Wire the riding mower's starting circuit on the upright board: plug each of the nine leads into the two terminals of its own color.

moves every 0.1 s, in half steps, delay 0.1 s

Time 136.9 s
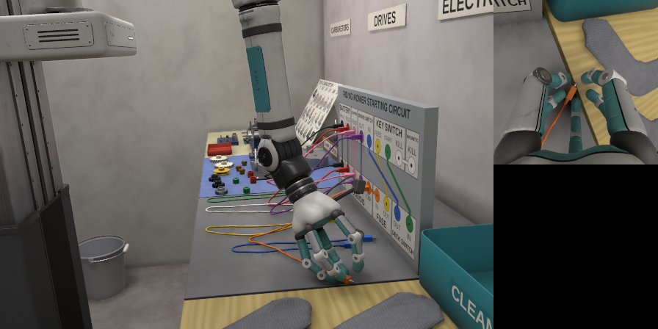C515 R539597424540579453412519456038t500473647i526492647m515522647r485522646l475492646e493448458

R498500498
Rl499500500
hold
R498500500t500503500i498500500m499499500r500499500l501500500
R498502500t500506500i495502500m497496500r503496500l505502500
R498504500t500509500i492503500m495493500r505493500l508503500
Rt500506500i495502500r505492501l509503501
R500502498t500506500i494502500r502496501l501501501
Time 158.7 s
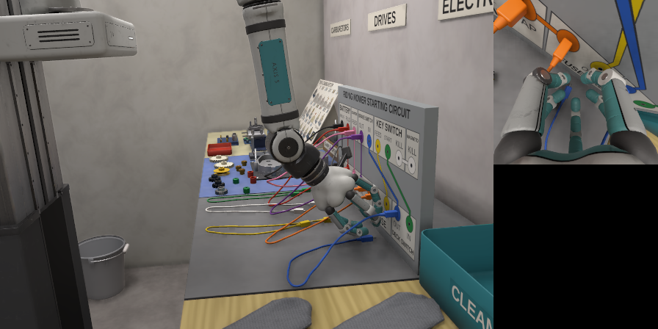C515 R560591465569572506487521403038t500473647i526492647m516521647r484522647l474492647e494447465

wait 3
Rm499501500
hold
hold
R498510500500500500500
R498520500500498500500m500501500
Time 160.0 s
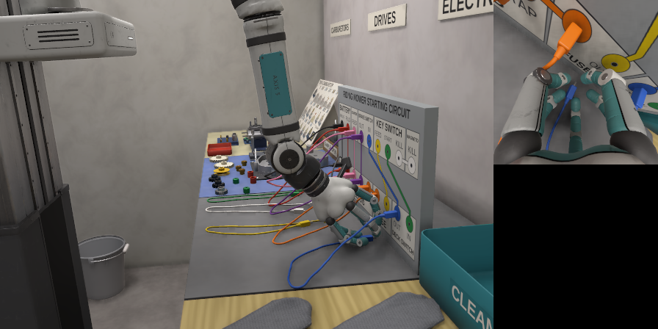C515 R560597465569572507488521403037t500474647i525492647m516523647r485521647l475492646e494452464

Rr499501500
hold
Rt500499500
Rt500502500i498501500m499498500r500500501l500501501
R500502500t500505500i494502500m497495500r502497501l504502501
R500504500t500509500i491503500m496493500r504494501l507503501
R500504500t500505500i494502499m496493500r502496500l505502500
R500504500t500505500i494502499
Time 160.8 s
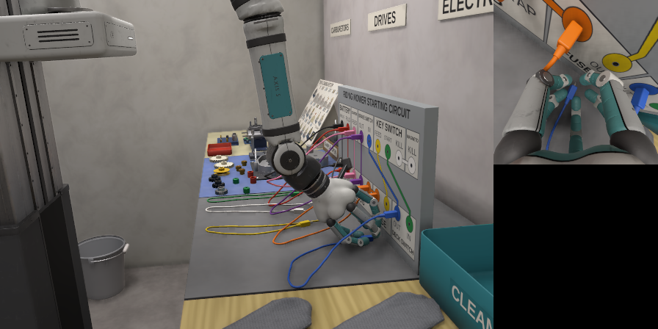C515 R560597465569572507488521403026t500479647i520494647m513518647r489517647l481493647e494453464

R498504500i498501499l501502499
Rt500507496i491503495m495493495r504491495l509505495
Rt500515491i480506487m488483487r511481488l521509487
R500496500t500521486i471509479m483476479r517473479l530512478
R500480500t500518488i475508481m485479481r515473479l528514478
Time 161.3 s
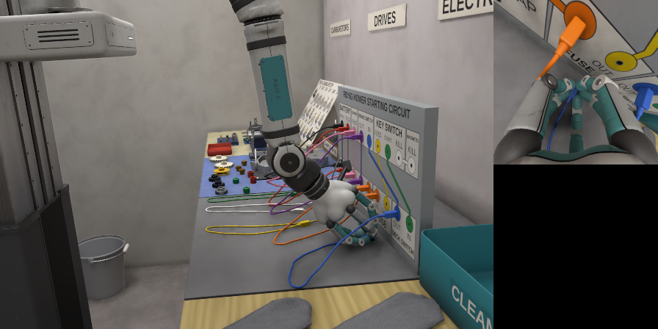C515 R560598465569572507488521403008t500489643i508497641m506508642r495514644l489492644e494454464

R496462498m486481482r513474479
R488444495i479507483
R482436493t500515490i480507484m487482484r512476480l525514479
R486456495t500514491i481507485m488483485r511477482l524514481
Rt500513491l523513481
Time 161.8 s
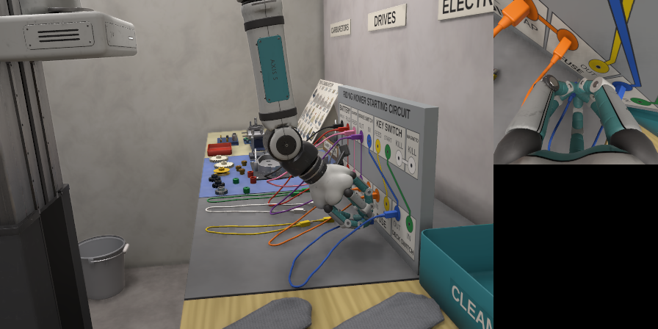C515 R558586464569572507488521403006t500490642i507498641m505507642r496513644l490492644e494441463

Ri482506486m489484486r511478483l522513482
Rt500512492i483506487m489485487r510478484l522513483
Rr510479484l521513483
Ri484506488m490485488l521512484
R492484502t500515490i480507484m487482484r512475480l525514480
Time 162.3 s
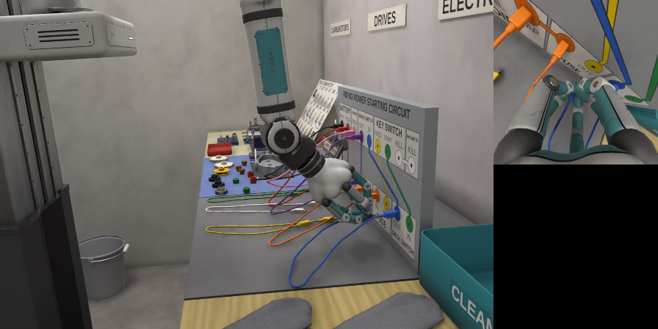C515 R558586464569572507488521403006t500490643i507498641m505508642r496513644l489492644e494441463

R480456505500502498500t500516489i478507482m486481482r513474478l526514478
R471432512
R465418520500504498500
R468414534500504498500
R477416551500504498500
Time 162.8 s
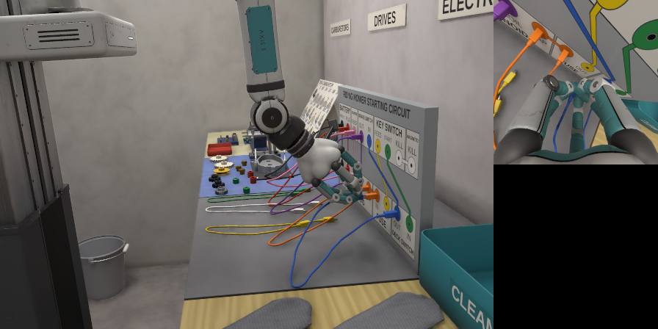C515 R551570468570571505486521403006t500490643i507498641m505508642r496513644l490492644e491423468

R483422563500504498500
R486426569502504496500
R496438570
R514458565500502498500
R533480552500504498500
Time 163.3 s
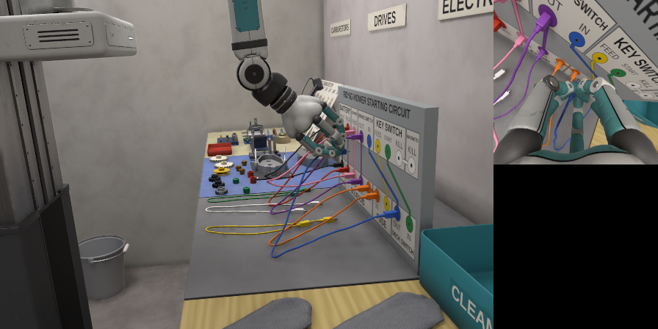C515 R549551486572569504483522404006t500490643i507498641m505508642r496513644l490492644e484407484

R550498535
R547504517
R532502504500500498500
R514498499
R502498498
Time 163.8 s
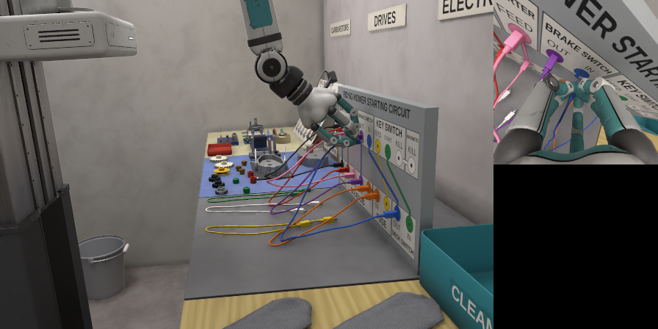C515 R559551493573568502482523404006t500490643i507498641m505508642r496513644l490492644e485410488

hold
hold
hold
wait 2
R502498498
R506498496
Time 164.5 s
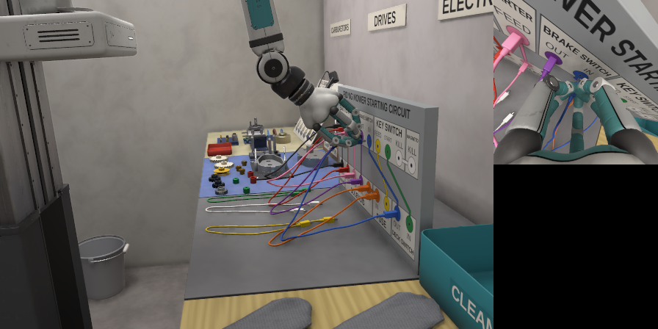C515 R560551493573568502482523404006t500490643i507498641m505508642r496513644l490492644e485410488

R508498496
R506498498
R506498498
R506498498
R506496498
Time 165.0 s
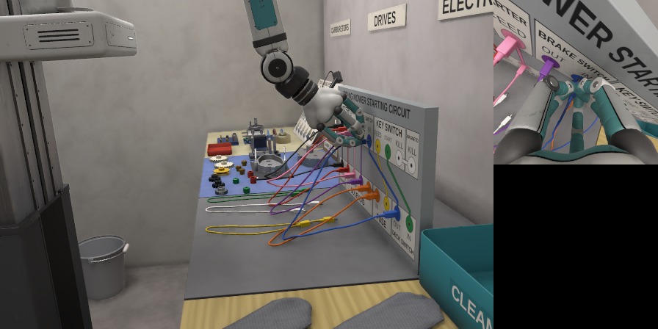C515 R562551493573568502482523404006t500490643i507498641m505508642r496513644l490492644e486411488

hold
hold
Rt500519486i475508477m484477477r516471473l530516472
R506498498500500498500t500522482i471510472m482474471r518468467l533517466
R508498498500500496500i471510471l534517465
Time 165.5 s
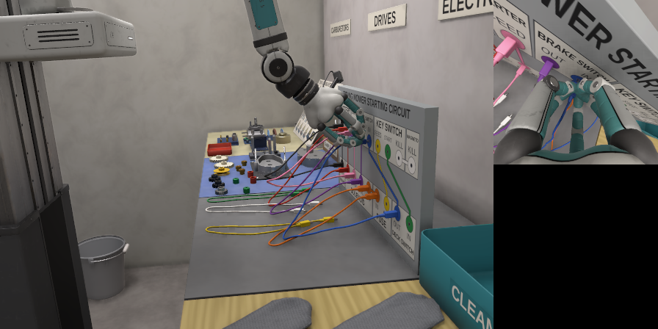C515 R562551493573568502482522404005t500491642i506498641m505507642r497513644l490492644e486411488

R510498499500500494500r518468466
R512498499500500492500t500522482
R514498499m481474471
R516498499500500494500
R518498499r518468467
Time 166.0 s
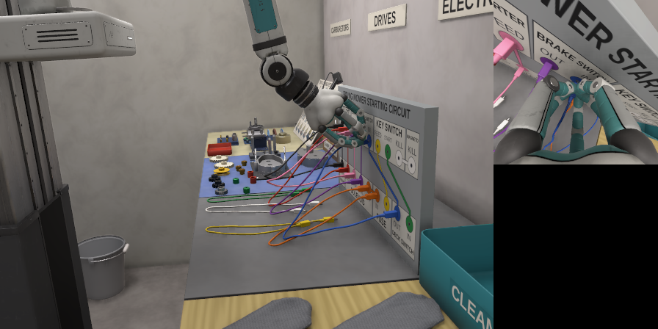C515 R563551493575566502483523404005t500491642i506498640m505508641r497513643l490492644e487413488

R522498499l534518466
R524496499i471509472
R524496499
R526496499
R522494499502500492500
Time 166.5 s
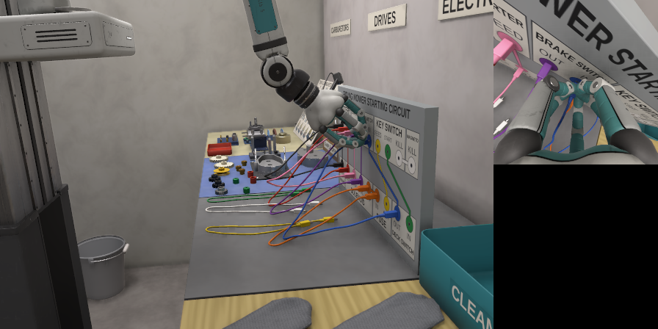C515 R564551493576566502483523404005t500491642i506498640m505508641r497513643l490492644e487413488

R512494499503500490500
R510496499
R508496498
hold
R508494498
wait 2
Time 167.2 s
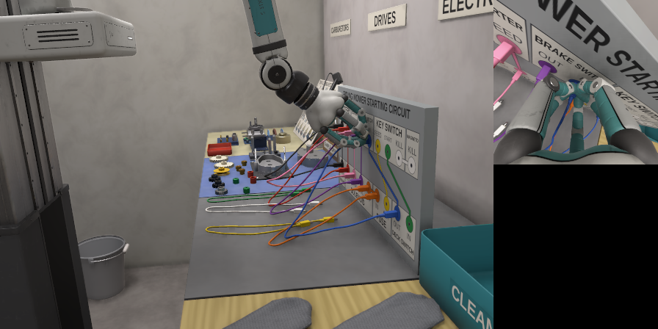C515 R564551493578563503484524404005t500491642i506498640m505508641r497513643l490492644e487414488

R504494498t500512492i484505487m489485487r510481486l520510485
R500494498t500499500i499500500m500499500r500499500l501500500
R498494498i501500500m500501500r500501500l499500500
Rt500500499
R498496498t500497500i504499500m502503500r498500499l497500499
R496494498t500491502i510497503m506507502r494503501l493500501
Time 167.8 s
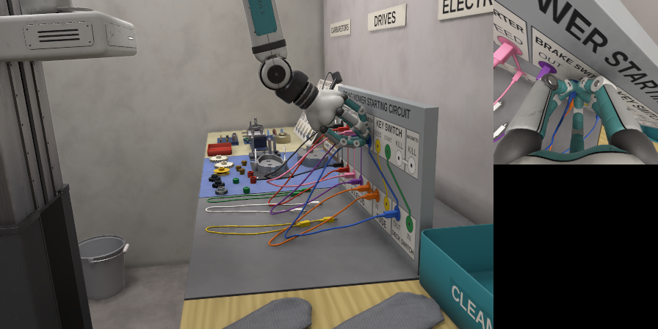C515 R564550493578562503484525404012t500487643i509497642m507510643r495516645l486491645e487413488

R494492498t500486503i515495504m509511503r491507501l489500501
R490490497t500485503i521493505m510513504r489510502l486499502
R484482497t500485502i525492504m509513502r489510501l486498501
R476476497t500489501i527491503m507510501r491508501l488498501
R460468496500500504500i523492501
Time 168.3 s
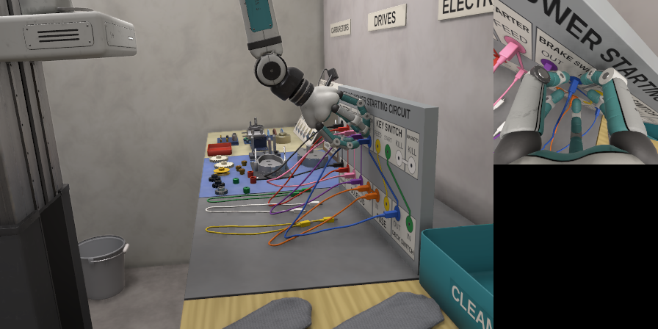C515 R560547493578562503484525405050t500467647i533489646m519526646r481527646l469490647e485409487

R442466497500500508500t500497500i516495500l496499500
R426472494499502512500i499500500
R412486491499502514500i491503500
R408510491499500514500i489504500
R406530489499500514500
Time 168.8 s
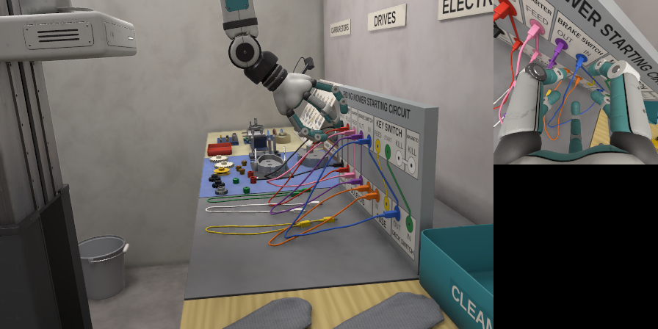C515 R540543491571570502481522404057t500464647i539487647m521529646r478529647l465489647e478398488

R407540487501500514500
R408542489501502514500
R418552490499502514500
R430564492499500514500
R448580493499500514500
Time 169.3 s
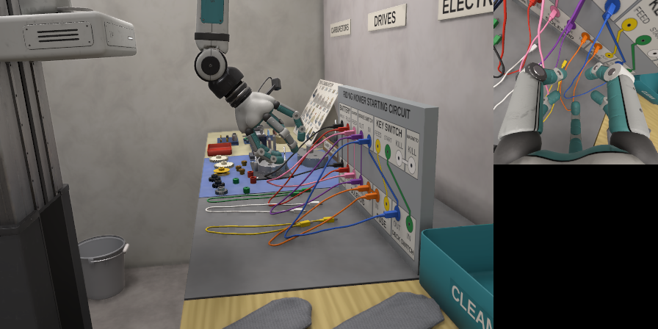C515 R517557489561579501477519404057t500464647i535489646m521529646r478529647l465489647e483406488

R462590494499502514500
R468594496501502514500
R470594496501500514500
R476586497499500510500
R484574497500500506500
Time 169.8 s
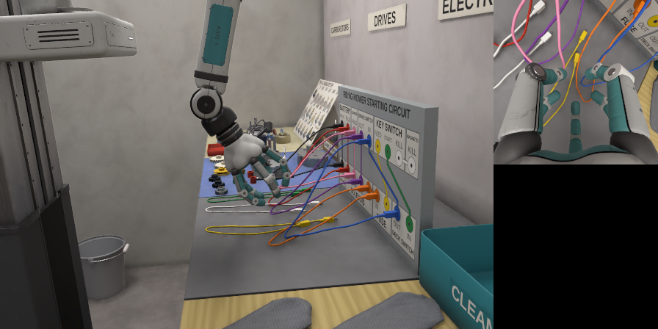C515 R508583488551586500474516405057t500464647i535489646m521529646r478529647l465489647e492429489

R492550498
R496528498
hold
R498502500
hold
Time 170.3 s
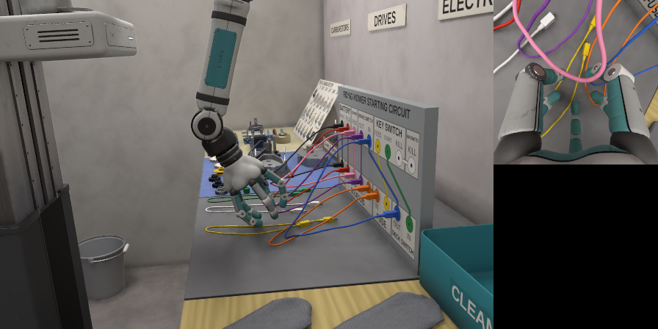C515 R507591488550586500474516405057t500464647i535489646m521529646r478529647l465489647e494437489

R498498498
hold
hold
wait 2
R498510500
R498520500
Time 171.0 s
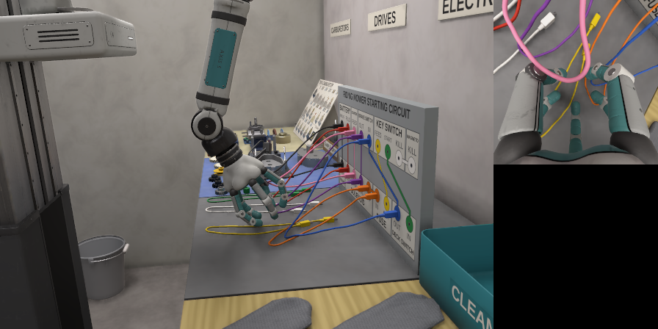C515 R507592488550586500474516405057t500464647i535489646m521529646r478529647l465489647e494438490

R498522500
R498518498
R486510493
R471502486
R453500479
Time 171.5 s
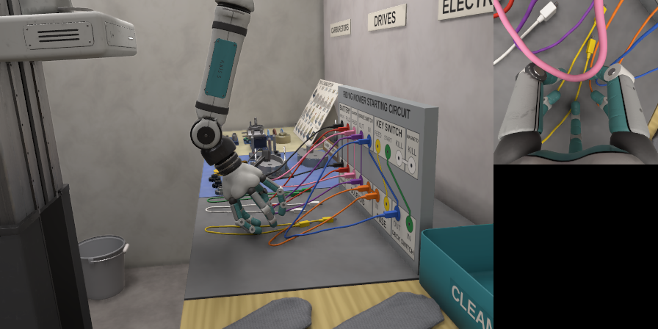C515 R505596487550586500474516405056t500464647i535489646m521529646r479528646l466488646e495442489

R441500475
R437500473r499502500
R435500472r498502500l498501500
R433500472
R435498472r498502501
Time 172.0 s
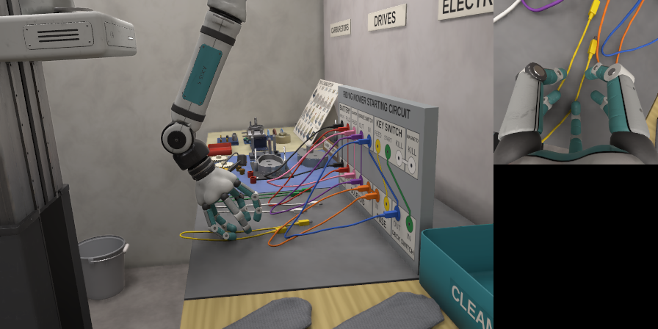C515 R490596480550586501474516405056t500464647i535489646m521529646r479529646l466488646e495447482

R437498473r498502501l498501501
R439498475500500500500
R451494479l499500501
R469486486
R492470496r499500500
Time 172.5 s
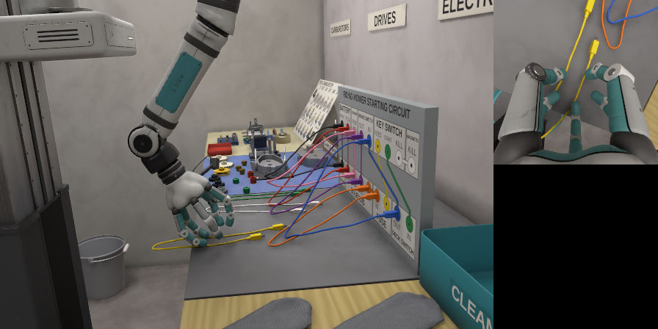C515 R474594474550587500474516405058t500464647i535489646m521529646r478531647l464489647e495453466

R516456505r501499500l501500500
R529456512
R531462514
R520476509
hold
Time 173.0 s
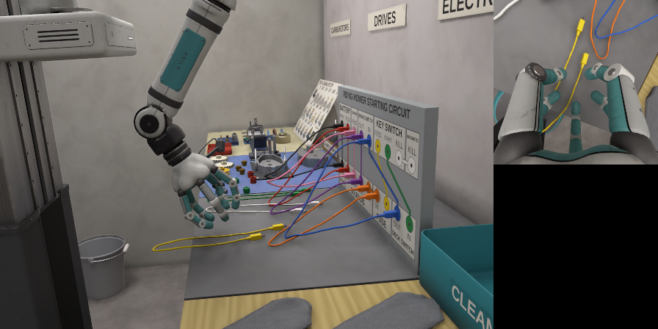C515 R480585477550587500474515405057t500464647i535489646m521529646r479530647l465489647e495440473

hold
hold
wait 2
R500500498
hold
R498500498
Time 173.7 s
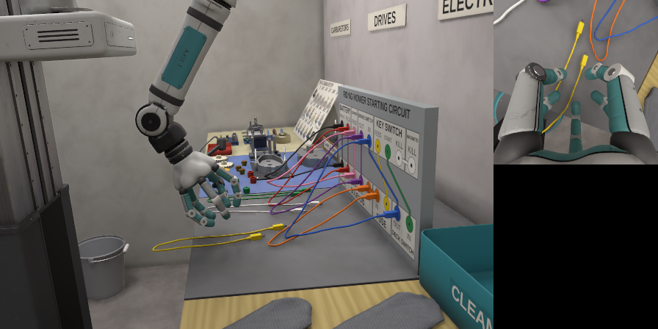C515 R481585476550587500474515405057t500464647i535489646m521529646r479530647l465489647e495440473

hold
hold
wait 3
R520506497500492496500t500504500i497501500m498497500r502497500l505501499
R542516496500484492500t500505500i494502500m497496500r503496500l506502499
R558524495503480488500t500505500i496501500r503496500
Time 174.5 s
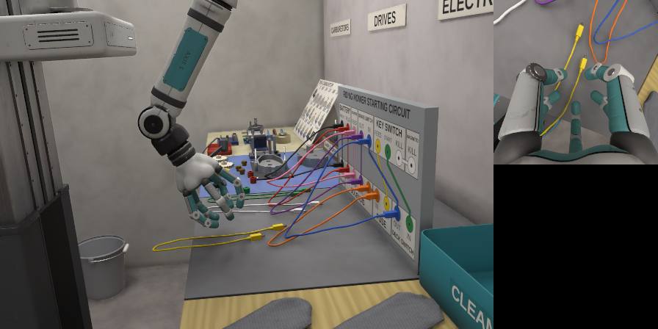C515 R485587476552585503480516403052t500467647i533490646m520527646r480528647l468490647e495441469

R564526495503476484500t500505500i495501500m497496500r503495500l505501500
R558524495503476486500t500505500i495501500m497496500r503495500l504501500
R548518495501482490500
R526508497500490494500t500504498i495502498m497496498r504495497l505502498
Rt500509496i488504495m492489495r508489494l513504495
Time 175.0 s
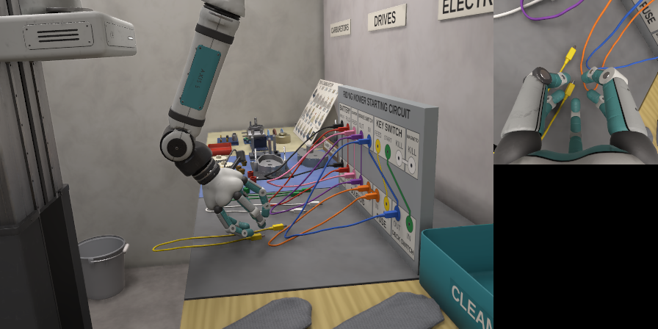C515 R500592476559579515499519402038t500473646i526491646m516522646r484522646l474492646e494446460

Rt500499500i499500500m500500501r500501500l500500501
Rt500497502m502502502r498503502l497499502
hold
hold
R498500498
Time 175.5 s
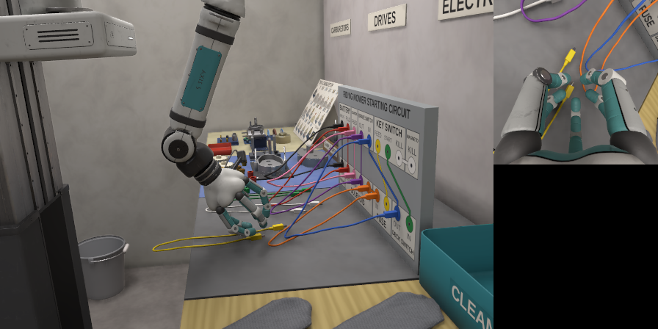C515 R500592476559579515499519402037t500473647i525492646m516521647r485521646l475492647e493446460

hold
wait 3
R498498500
R498498502
hold
hold
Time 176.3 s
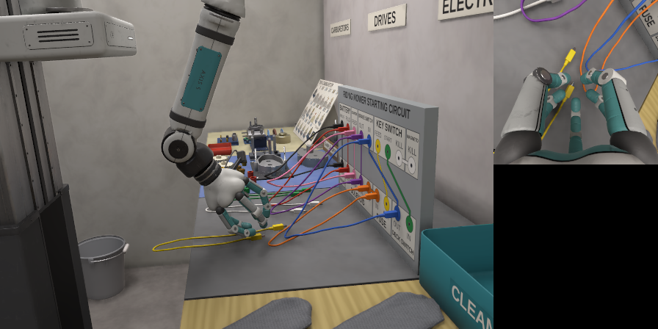C515 R500592476559579515499519402038t500473647i525491646m516521647r484521646l475492647e494446460

hold
R500508498500502500500
R500516498
R498518500
R498516500
